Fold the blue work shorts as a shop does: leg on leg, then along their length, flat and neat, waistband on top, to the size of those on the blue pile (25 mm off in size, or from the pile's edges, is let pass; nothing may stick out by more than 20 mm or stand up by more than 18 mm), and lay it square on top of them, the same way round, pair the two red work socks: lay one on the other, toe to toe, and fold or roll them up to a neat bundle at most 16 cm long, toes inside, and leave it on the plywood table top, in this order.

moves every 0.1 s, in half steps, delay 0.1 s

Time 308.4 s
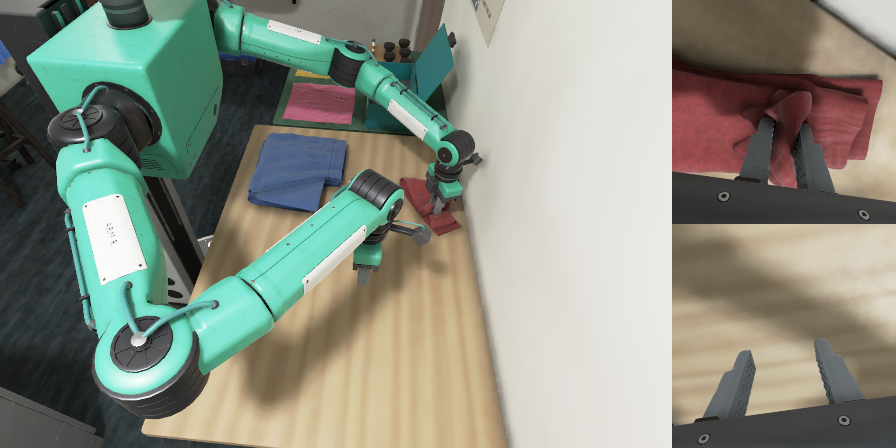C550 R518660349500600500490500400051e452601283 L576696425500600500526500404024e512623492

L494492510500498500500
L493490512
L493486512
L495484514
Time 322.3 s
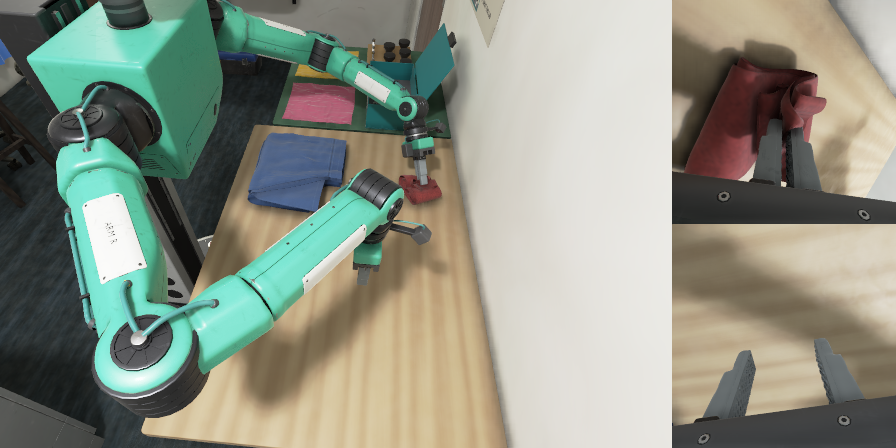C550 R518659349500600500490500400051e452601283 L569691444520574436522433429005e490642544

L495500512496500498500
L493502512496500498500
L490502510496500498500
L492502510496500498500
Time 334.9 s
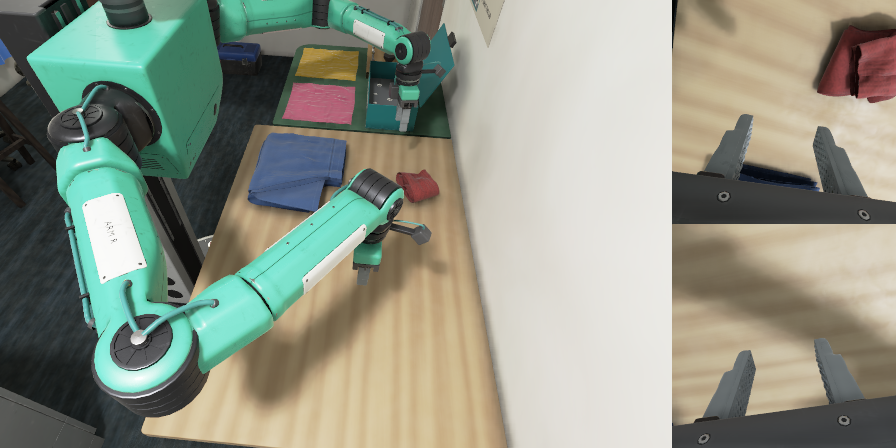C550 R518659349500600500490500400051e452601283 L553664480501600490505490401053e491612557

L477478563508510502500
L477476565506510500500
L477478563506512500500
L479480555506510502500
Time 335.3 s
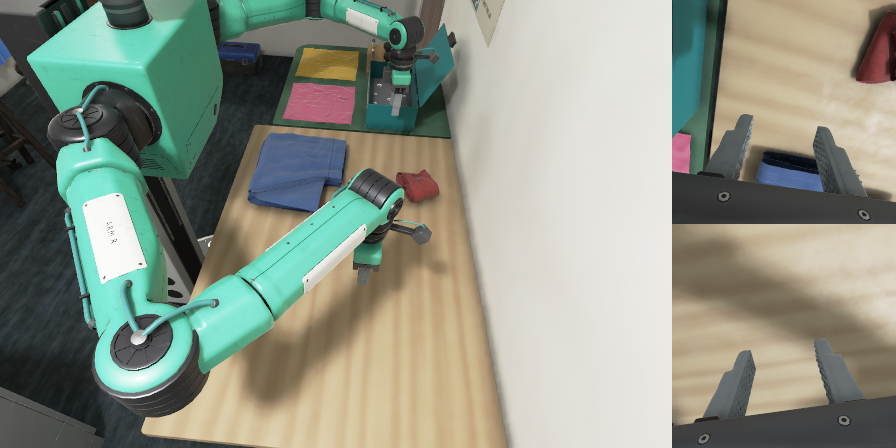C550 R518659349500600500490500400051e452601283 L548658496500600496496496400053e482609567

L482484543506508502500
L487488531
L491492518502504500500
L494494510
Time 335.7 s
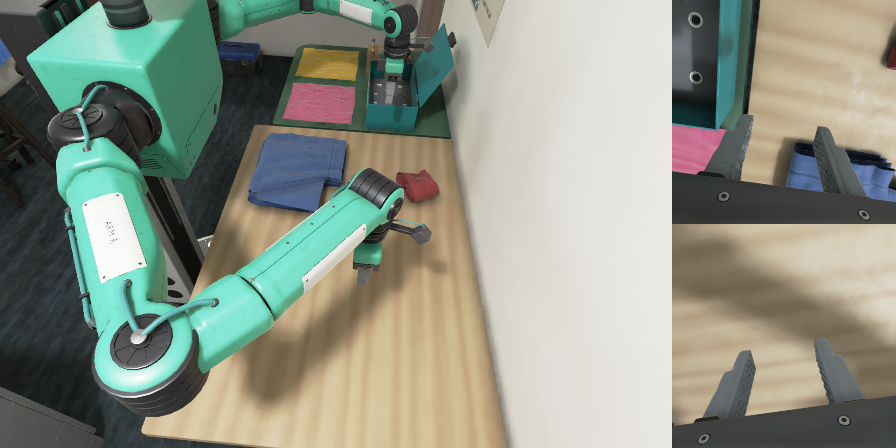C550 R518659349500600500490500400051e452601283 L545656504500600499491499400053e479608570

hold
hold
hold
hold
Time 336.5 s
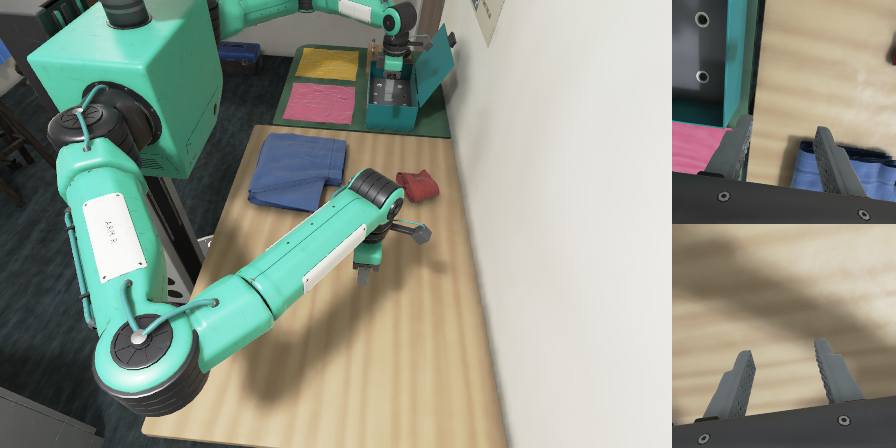C550 R518659349500600500490500400051e452601283 L545655505500600499490499401053e478607571

hold
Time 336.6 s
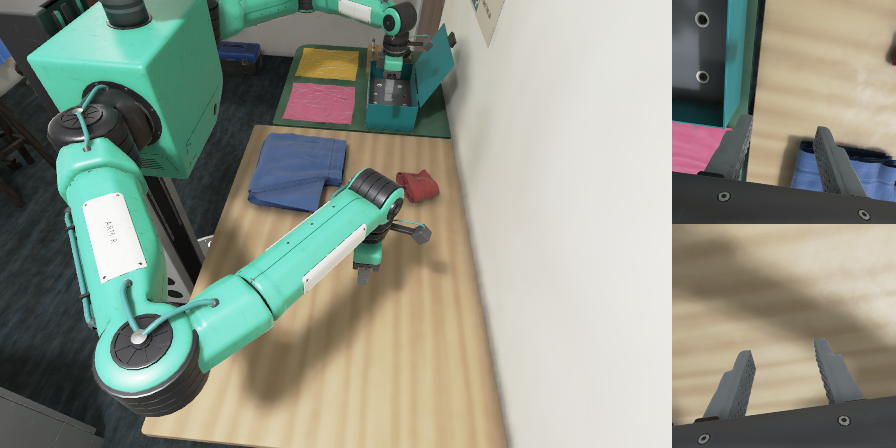C550 R518659349500600500490500400051e452601283 L545655505500600499490499401053e478607571

hold
hold
hold
hold
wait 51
done
